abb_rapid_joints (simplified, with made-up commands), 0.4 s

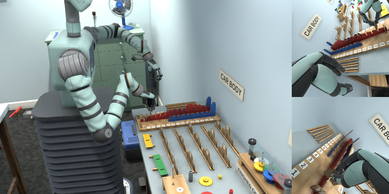R joints 17 12 -46 128 30 -123 87, 355 -43 70, 6 0 -100, 100 8 6, 0, tips 13 33 104, 17 45 105, 4 44 106. L joints 52 78 -59 129 78 -53 38, 407 193 137, 0 0 -100, -70 71 0, 30, tips 12 -18 105, 18 -60 106, 4 -61 105. Torso joints 285. Base. Camera 265 -1309 751, 5 90 -43, 100 -8 -5
T_ROB_R: MoveAbsJ [16.7,12.4,-45.7,128.2,29.7,-122.8,86.6], v10, fine, tool0;
T_ROB_R: g_MoveTo 0.0;
T_ROB_R: Set_thumb [13.1,32.7,103.9];
T_ROB_R: Set_index [17.3,45.2,104.6];
T_ROB_R: Set_middle [3.7,44.1,105.5];
T_ROB_L: MoveAbsJ [51.8,78.1,-59.3,128.5,77.7,-53.2,37.8], v10, fine, tool0;
T_ROB_L: g_MoveTo 29.8;
T_ROB_L: Set_thumb [12.5,-18.0,104.8];
T_ROB_L: Set_index [17.9,-60.2,106.0];
T_ROB_L: Set_middle [3.6,-60.5,105.5];
Set_torso [285.3];
Set_base [0.0,0.0,0.0];

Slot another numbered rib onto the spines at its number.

T_ROB_R: MoveAbsJ [18.2,13.5,-46.3,127.5,32.0,-122.3,83.0], v20, fine, tool0;
T_ROB_R: Set_thumb [13.5,43.2,100.7];
T_ROB_R: Set_index [17.5,39.4,102.8];
T_ROB_R: Set_middle [3.9,39.5,103.4];
T_ROB_L: g_MoveTo 30.0;
T_ROB_L: Set_thumb [12.2,-18.1,104.8];
T_ROB_L: Set_index [17.9,-60.3,106.0];
T_ROB_L: Set_middle [3.9,-60.9,105.4];
Set_base [0.0,-0.1,0.0];
